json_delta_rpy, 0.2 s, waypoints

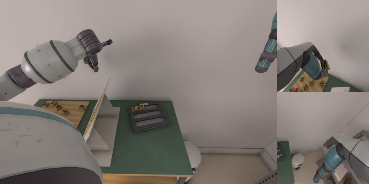R 597 76 1374, 0 0 -100, 100 0 0, 119, tips 21 -14 152, 30 130 154, 6 130 155. L 414 777 1151, 17 22 -96, 9 -97 -21, 20, tips 22 -30 153, 23 -84 154, 9 -56 78. Base. Camera 153 65 1493, 53 60 -60, 75 -66 0

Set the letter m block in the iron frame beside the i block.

{"right": {"position": {"x": -0.5, "y": -0.6, "z": 0.6}, "rotation": {"roll": 0.2, "pitch": 0.1, "yaw": 0.0}, "thumb": {"thumb_x": 0.0, "thumb_y": 0.1, "thumb_z": 0.0}}, "left": {"position": {"x": 51.3, "y": -47.7, "z": 16.0}, "rotation": {"roll": 0.8, "pitch": 0.6, "yaw": -4.7}, "grip": 0.04, "thumb": {"thumb_x": 1.6, "thumb_y": -14.9, "thumb_z": -3.2}, "index": {"index_x": 1.9, "index_y": 14.9, "index_z": -3.8}, "middle": {"middle_x": 0.0, "middle_y": 0.7, "middle_z": 0.8}}}
